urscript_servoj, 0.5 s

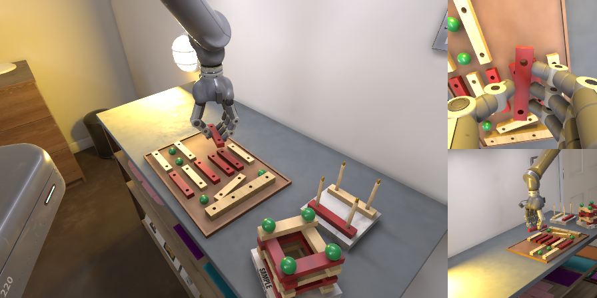R joints -56 49 -9 90 -1 50 20, 445 460 110, -4 0 -100, 99 12 -3, 17, tips 0 -21 176, 30 19 178, 0 19 178, -30 19 178. Torso joints 847. Base. Camera 366 -195 531, 12 79 -60, 98 -20 -6
servoj([-0.9777, 0.8633, -0.1633, 1.5680, -0.0092, 0.8762, 0.3528])
rq_move(226)
set_thumb([0.000, -0.021, 0.176])
set_index([0.030, 0.019, 0.178])
set_middle([0.000, 0.019, 0.178])
set_ring([-0.030, 0.019, 0.178])
set_torso([0.847])
set_base([0.000, 0.000, 0.0000])

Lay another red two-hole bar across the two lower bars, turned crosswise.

servoj([-0.8104, 0.8022, -0.2255, 1.6009, 0.0470, 0.9559, 0.3824])
rq_move(251)
set_thumb([0.000, -0.010, 0.171])
set_index([0.030, 0.014, 0.176])
set_middle([0.000, 0.012, 0.176])
set_ring([-0.030, 0.012, 0.176])
